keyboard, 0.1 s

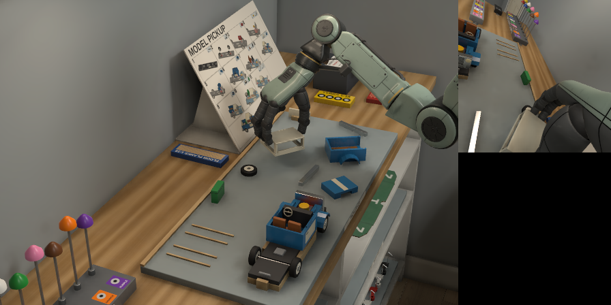R 118 830 1539, 0 100 1, -91 0 -42, 75, tips 20 8 149, 31 102 150, 8 102 150, -13 50 69. Camera 937, -1 50 87, 100 2 0

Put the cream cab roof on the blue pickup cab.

> a1 r5 s25 e3 x15
